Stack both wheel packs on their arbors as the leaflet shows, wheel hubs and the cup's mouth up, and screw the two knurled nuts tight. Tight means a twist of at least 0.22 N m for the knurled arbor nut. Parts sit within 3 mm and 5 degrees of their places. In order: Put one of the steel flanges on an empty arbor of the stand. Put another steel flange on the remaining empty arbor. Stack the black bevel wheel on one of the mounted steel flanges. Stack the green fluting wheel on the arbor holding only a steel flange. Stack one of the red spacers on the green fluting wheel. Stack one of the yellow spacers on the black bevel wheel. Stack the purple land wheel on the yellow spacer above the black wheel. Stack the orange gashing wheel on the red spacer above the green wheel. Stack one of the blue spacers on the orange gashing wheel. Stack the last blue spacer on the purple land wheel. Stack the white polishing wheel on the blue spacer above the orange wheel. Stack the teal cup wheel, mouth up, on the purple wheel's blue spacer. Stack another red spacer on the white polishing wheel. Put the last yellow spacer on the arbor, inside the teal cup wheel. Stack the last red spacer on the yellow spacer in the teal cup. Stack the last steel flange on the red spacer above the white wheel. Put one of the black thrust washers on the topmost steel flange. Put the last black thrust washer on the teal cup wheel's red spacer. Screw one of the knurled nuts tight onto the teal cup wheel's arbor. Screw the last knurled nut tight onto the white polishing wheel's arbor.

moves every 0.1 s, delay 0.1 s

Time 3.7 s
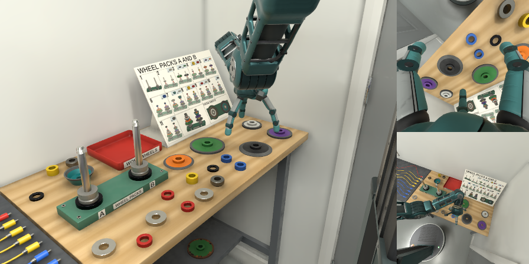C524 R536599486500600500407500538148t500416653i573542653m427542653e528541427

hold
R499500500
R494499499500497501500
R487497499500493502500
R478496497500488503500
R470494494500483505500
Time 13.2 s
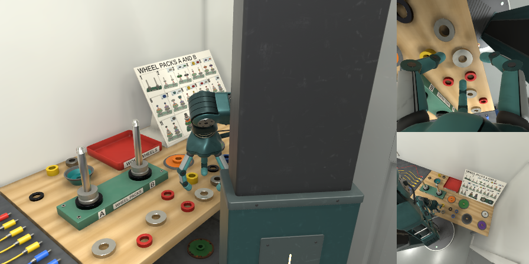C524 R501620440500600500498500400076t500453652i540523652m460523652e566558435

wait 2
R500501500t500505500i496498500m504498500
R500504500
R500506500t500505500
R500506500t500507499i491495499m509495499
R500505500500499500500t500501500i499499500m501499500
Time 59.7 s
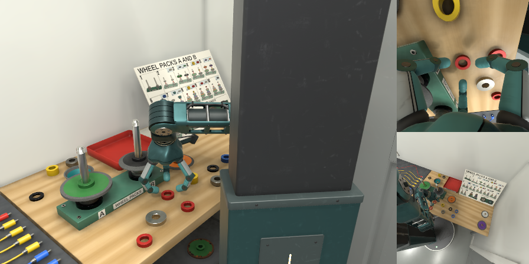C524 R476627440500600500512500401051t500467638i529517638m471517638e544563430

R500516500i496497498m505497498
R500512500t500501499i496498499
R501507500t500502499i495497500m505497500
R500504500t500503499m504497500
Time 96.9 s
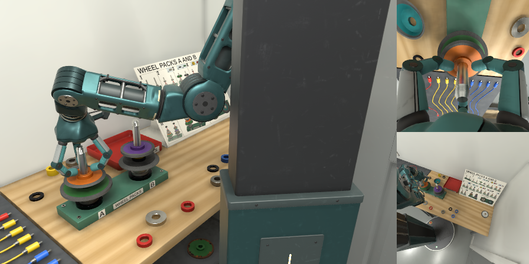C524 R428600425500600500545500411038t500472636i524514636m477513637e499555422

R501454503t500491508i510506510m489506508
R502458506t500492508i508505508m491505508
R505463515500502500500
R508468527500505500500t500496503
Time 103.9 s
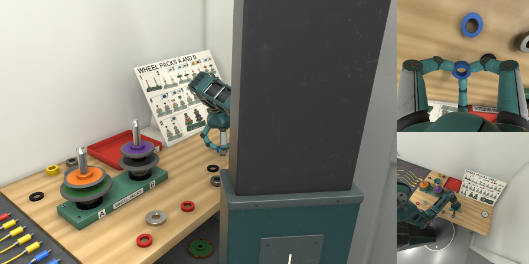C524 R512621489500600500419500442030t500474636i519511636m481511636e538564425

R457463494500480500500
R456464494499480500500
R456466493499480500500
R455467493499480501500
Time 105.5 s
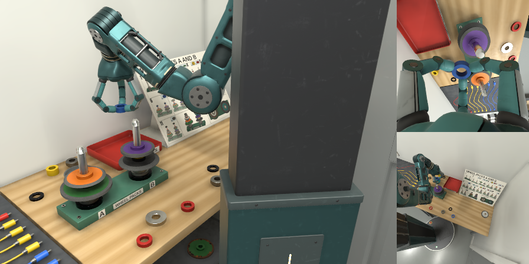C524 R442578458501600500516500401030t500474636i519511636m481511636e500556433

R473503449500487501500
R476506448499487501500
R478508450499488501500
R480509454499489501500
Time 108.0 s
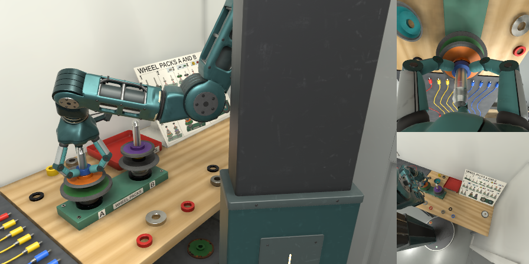C524 R428604425500600500542500409030t500474636i519511636m481511636e500556422

R500497500t500500499i499500500m501500500
R500489500t500499500i501500500m499500500
R500479500t500499500i501501500m499501500
R500466501t500498500i502501500m498501500
R500457501t500497500i502501500m498501500
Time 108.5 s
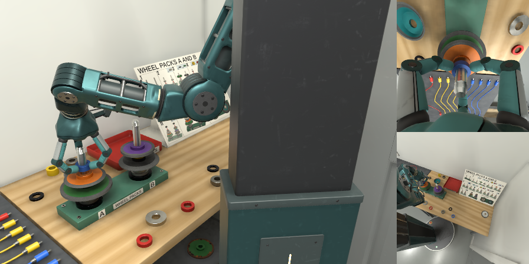C524 R428599425499600500542500409034t500472636i520512636m479512637e499555422

R501456505500501499500t500493503i509505502m491505502
R502462512500502499500t500491509i512507509m488507509
R505468526500504499500t500494507m490506508
R508473539500507500500
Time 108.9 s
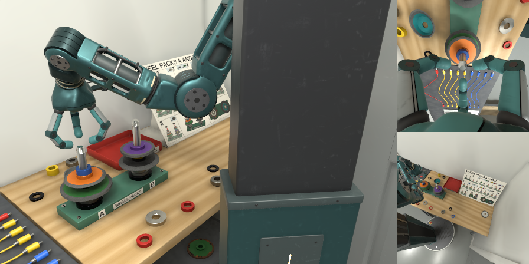C524 R429582428500600500540500408054t500463642i530517642m470517642e494553423

R511480549500509500500t500499502
R515487553500511499500
R518493555500512499500t500500501
R522499554500513500500t500501499
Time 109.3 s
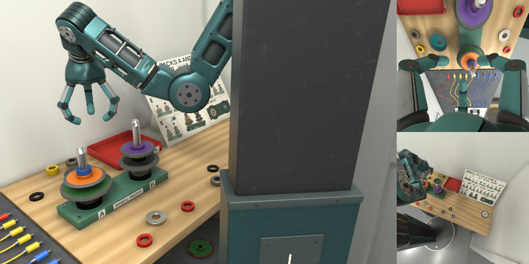C524 R433574449500600500527500404060t500462645i533519645m467519645e493553431

R527505551501515500500t500499500
R533509547501517500500
R539514540501518500500
R544519533500519500500
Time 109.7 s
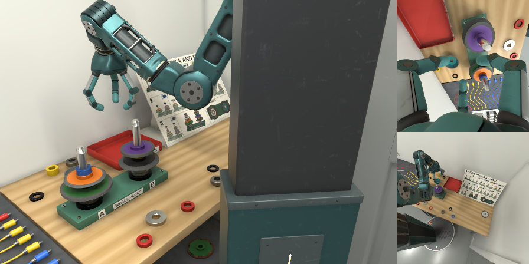C524 R444576469499600500506500400060t500461645i533519645m467519645e500556439

R546522526500520499500
R547523520501520499500
R547523516501520499500
R547523513501520499500
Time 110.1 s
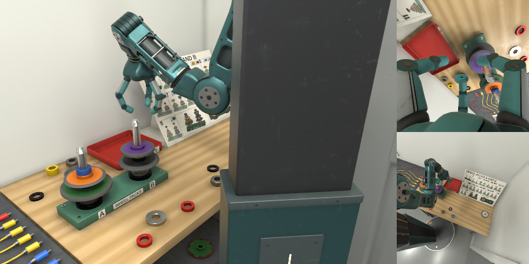C524 R463585480500600500478500402061t500461645i533519645m467519645e514560439

R546521510500520500500
R546521508500520500500
R546519506500520499500
R546518504500520499500
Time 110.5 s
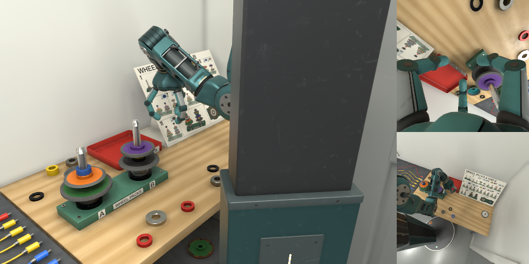C524 R482594484499600500451499413061t500461645i533519645m467519645e526563435

R545517501501520499500
R543517498501520499500
R540517495500520499500
R538518493500520500500
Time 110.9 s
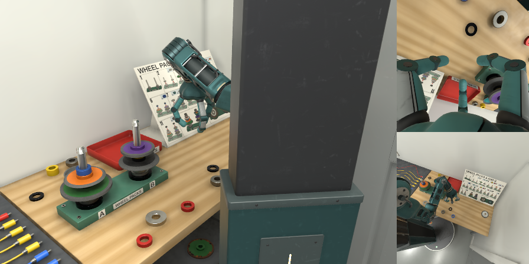C524 R500601485500600500428500430061t500461645i533519645m467519645e535564429

R537519491500520500500
R536519491500520499500
R535520490500520499500
R534521490500520499500
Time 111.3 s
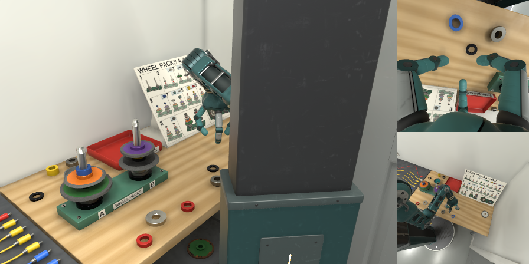C524 R515609482499600500412499453061t500461645i533519645m467519645e540563422

R532523490500519499500
R529524491500517499500
R521522493500513500500
R513518496500508500500
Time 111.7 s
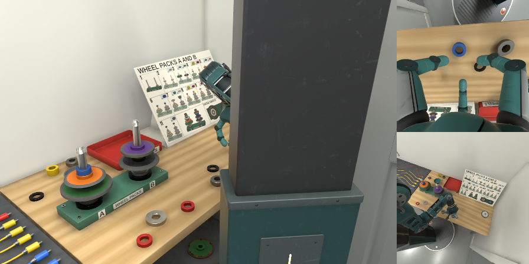C524 R528619478500600500403500477061t500461645i533519645m467519645e542562416

R506511498
hold
R500500500
hold
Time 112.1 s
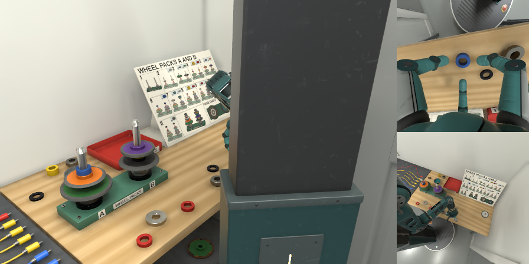C524 R530622477500600500402500482061t500461645i533519645m467519645e542562415

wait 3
R500507500t500504495i496498493m504498493
R500514500t500506493
R500518500i496498493m504498493
R500518501t500502497i496498497m504498497
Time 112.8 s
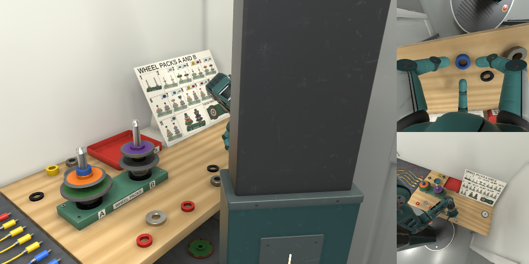C524 R530626477500600500402500482051t500466640i529517639m471517639e541562415

R500516501i496498498m504498498
R500512500t500501498i496498499m504498499
R500507500t500502498i496498499m505497499
R500504500t500503499i495497500
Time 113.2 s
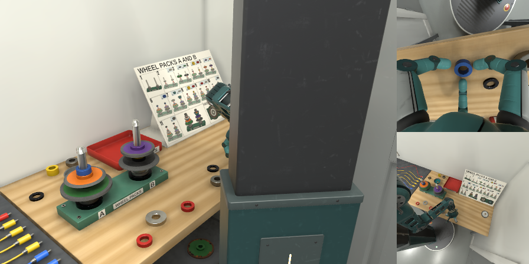C524 R530632478500600500402500482044t500467637i525515637m475515636e541562416

R500502500t500504500m504498500
Ri496498500m504498500
Rt500504500i499500500m501499501
Rt500505500m499501500
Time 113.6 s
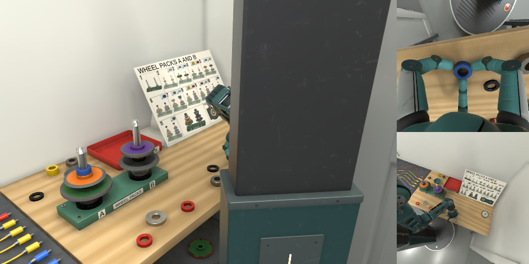C524 R530633478500600500402500482035t500471637i521512637m479512636e541562416

Rt500500499i499500500m501500500
Rt500502498i495497497m506497497
Rt500504497i491495495m511494494
Rt500506497i490494494m511494494
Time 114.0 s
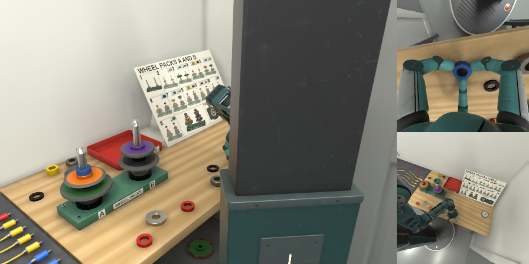C524 R530633478500600500402500482032t500473636i520512636m480512636e541562416

Rt500506497
hold
Rm510494494
Ri491495495
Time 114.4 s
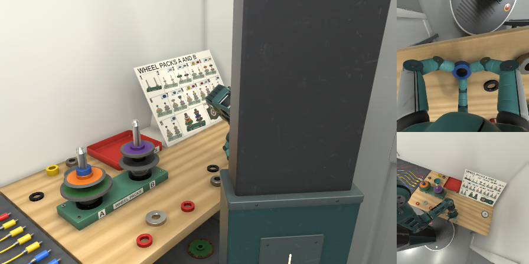C524 R530633477500600500402500482031t500474635i519511635m480511636e541562416

R500499500t500506497
R499492500i490495494m511494493
R499484501501499500500
R496477501501495500500
R492474501500490500500
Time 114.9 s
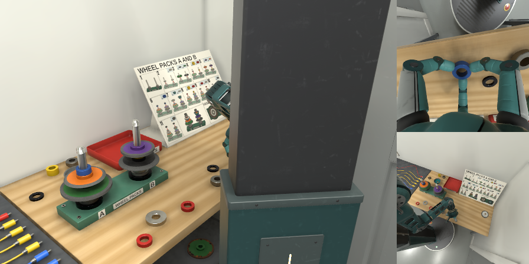C524 R530627478500600501402500479030t500474635i519511635m480511636e542562415

R487471502499485500500
R484470503500482500500
R483470503500480500500
R483471503500480500500
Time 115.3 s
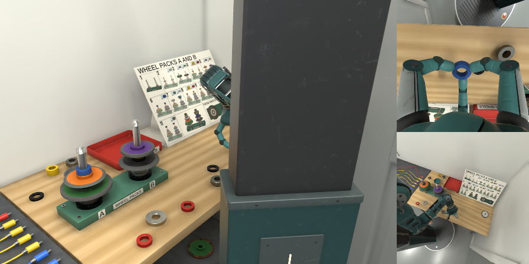C524 R524615479500600501410500457030t500474635i519511635m480511636e544562415

R481472502500480500500
R480473501500480500500
R479475501500480500500
R479476501499480500500
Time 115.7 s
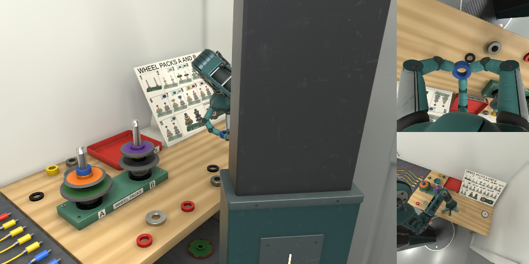C524 R516604479500600501426501433030t500474635i519511635m480511636e544562418

R479477500499480500500
R478478499500480501500
R477479499500481501500
R477479498500481500500
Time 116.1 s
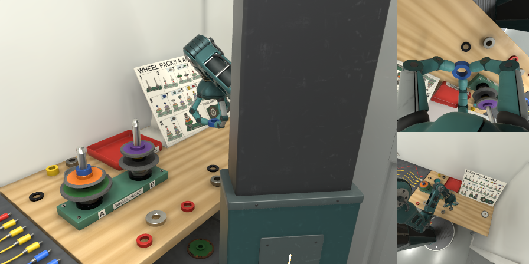C524 R507595479500600500447500415030t500474635i519511635m480511636e542563422

R476478498500480500500
R474478497500480501500
R472478496499480501500
R470480494499480500500
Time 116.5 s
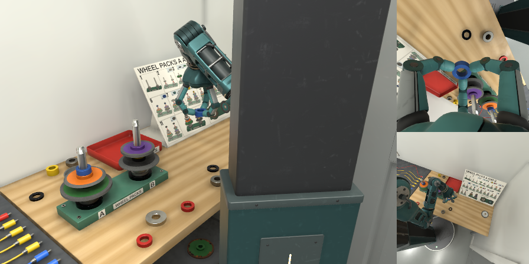C524 R496586477500600500473500404030t500474635i519511635m480511636e537564427

R467482492500480500500i490495494
R465485489500480500500i490495494
R462488486500481501500i490496494m511493492
R460492483499481501500i490496494
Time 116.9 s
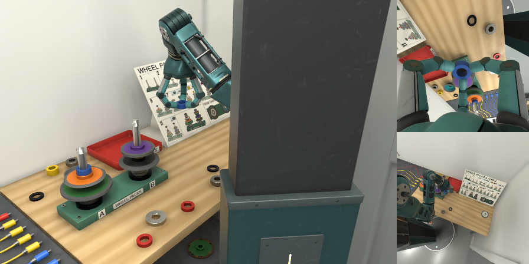C524 R482579473500600501501501400030t500474635i519511635m480511636e528563432

R458496481499481500500i490496495
R457498480499480500500i490496495
R457500479500481501500i490496495
R459502479500483501500i490496495
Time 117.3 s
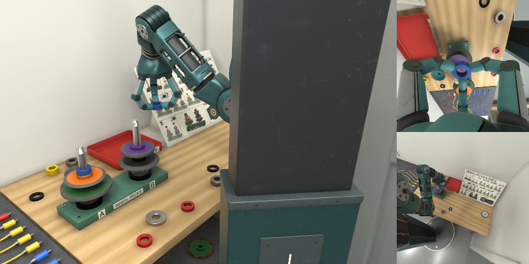C524 R465578464500600500529500404030t500474635i519511635m480511636e519562433

R469505483500487501500i490496495
R478505488499491501500i489496495
R490504494499495501500i489496495
R497501498i489496494
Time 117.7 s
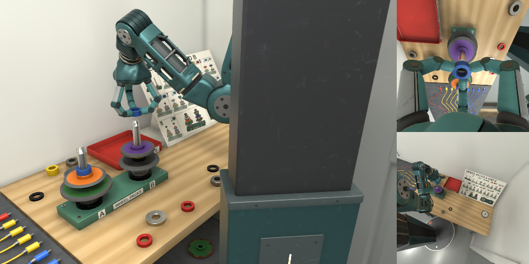C524 R455580458500600500542500409030t500474635i519511636m480511636e515561433

Ri489496494
Ri489496494
R500501500i489496494
R500507499i489496494
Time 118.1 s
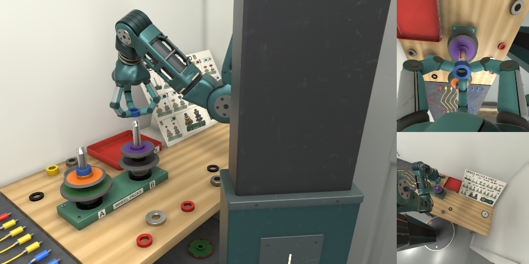C524 R455580458500600500542500409030t500474635i519511636m480511636e515561433

R500513498i489496494
R501516498i489496494
R501516499t500506498i489496494
R501521500i489496494
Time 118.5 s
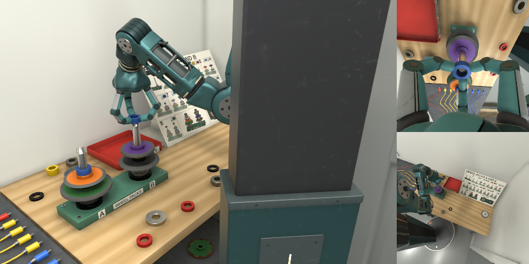C524 R455586458500600500542500409030t500474635i519511636m480511636e519562432

R500527500i489496494
R500530500i489496494
R500529500i489496494
R500523500i489496494
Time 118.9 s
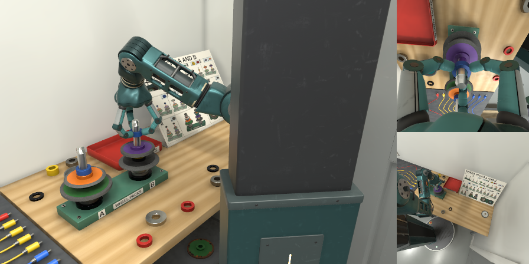C524 R455597458500600500542500409030t500474636i519511636m481511636e524563431

R500516500i489496494
R500507500i489496494
Ri489496494
Ri489497494
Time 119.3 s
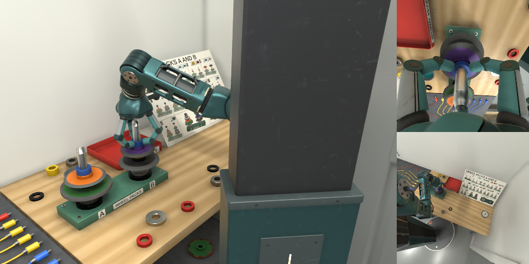C524 R455602458500600500542500409030t500474636i519511636m481511636e525563431

R500500500i489497494
Rt500505498i492497496m509495494
R500499500t500502499i497499499m503498498
R500497500t500499500i501500500m499500500
R500489500
R500480500t500498500i501501500m499501500
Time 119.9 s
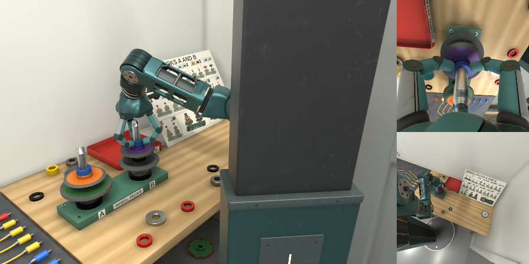C524 R455600458500600500542500409033t500473636i520512636m479512636e525563431

R499466500t500497500i502501500m498501500
R500457500t500494501i506504500m494503500
R502456502t500492506i511506506m490506506
R505460506500501499500t500489512i511507510m489506510
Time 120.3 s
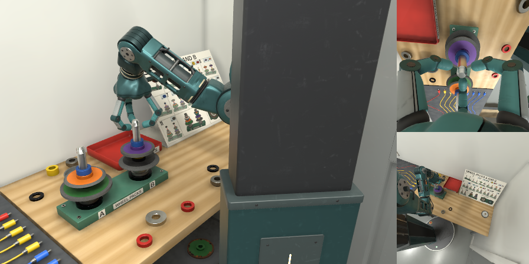C524 R456584458499600500542500409045t500467638i526515638m474515637e519562432

R511466516500503499500t500492510i509505510m491505510
R519471526500505499500i505503506m495503506
R527480536500508500500
R532488542500509500500t500498501
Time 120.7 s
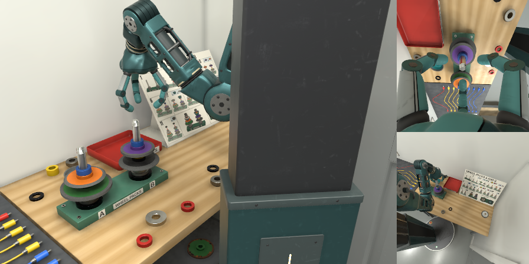C524 R462572468499600500536500407065t500459648i535520648m465520647e514561436

R535498545500510499500t500501499
R535506544500510499500t500500499
R535513543500510499500
R535517542501511500500
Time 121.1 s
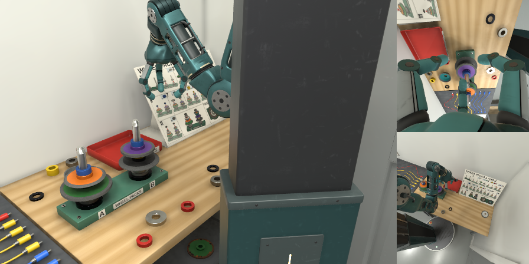C524 R476574486500600499522499403065t500459648i535520648m465520647e519561441

R535520542501511500500
R535522541501510500500
R535521541501510499500
R535522540501510499500
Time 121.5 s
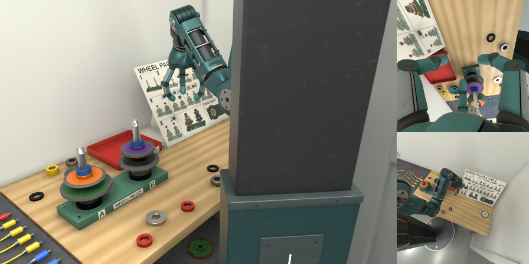C524 R490582503500600499508499400065t500459648i535520648m465520647e524562443

R535522540501510500500
R535522540501510500500
R535521540501511500500
R536521539501511499500
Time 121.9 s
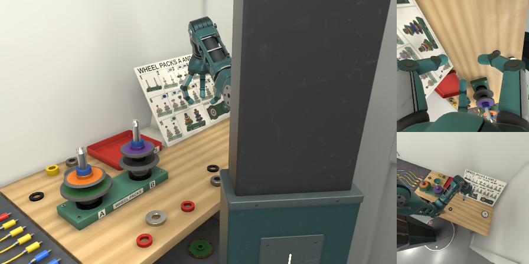C524 R504591520499600499493499400065t500459648i535520648m465520647e527561448

R537522538502510499500
R539522537502509500500
R540522535501508500500
R541521535501508500500
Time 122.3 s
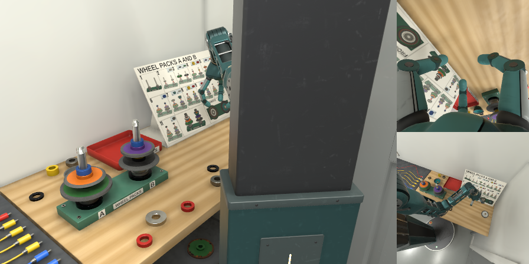C524 R520600535499600499480499402065t500459648i535520648m465520647e530559456

R541521534501507499500
R541522534501507499500
R540523534501507499500
R539524533501506500500
